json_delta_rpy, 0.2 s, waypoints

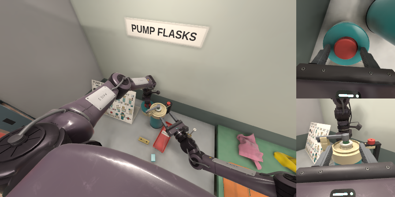R 474 53 260, 61 79 -1, 79 -61 0, 66. L 612 249 123, 0 -1 -100, -92 -38 0, 74. Camera 127 31 847, 58 26 -77, 40 -92 0

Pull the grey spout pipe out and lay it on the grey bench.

{"right": {"position": {"x": 0.1, "y": -0.2, "z": -0.1}}, "left": {"position": {"x": -2.9, "y": -0.4, "z": 12.6}, "rotation": {"roll": 0.4, "pitch": 0.3, "yaw": 0.0}, "grip": 0.60}}
